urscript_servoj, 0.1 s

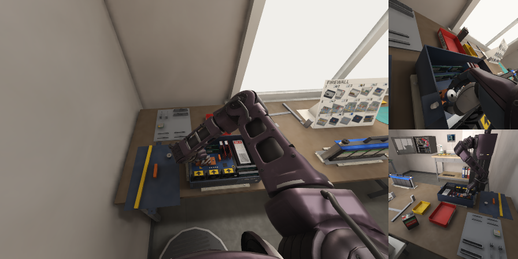R joints 89 14 -134 101 60 -81 159, 457 -101 60, 0 1 -100, 52 -85 0, 28, tips 13 19 105, 20 60 105, 5 60 105, -8 34 53, -18 33 49. Torso joints 756. Base. Head -12 48. Camera 129 -17 655, 65 -14 -74, -21 -98 0
servoj([1.5486, 0.2391, -2.3353, 1.7634, 1.0553, -1.4092, 2.7770])
rq_move(166)
set_thumb([0.013, 0.019, 0.105])
set_index([0.020, 0.060, 0.105])
set_middle([0.005, 0.060, 0.105])
set_ring([-0.008, 0.034, 0.053])
set_little([-0.018, 0.033, 0.049])
set_torso([0.756])
set_base([0.000, 0.000, 0.0000])
set_head([-0.2105, 0.8367])

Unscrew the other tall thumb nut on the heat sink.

servoj([1.5469, 0.2148, -2.3383, 1.7221, 1.1229, -1.4154, 2.8108])
rq_move(165)
set_middle([0.005, 0.059, 0.105])
set_ring([-0.008, 0.034, 0.055])
set_torso([0.757])
set_base([0.000, 0.000, 0.0001])
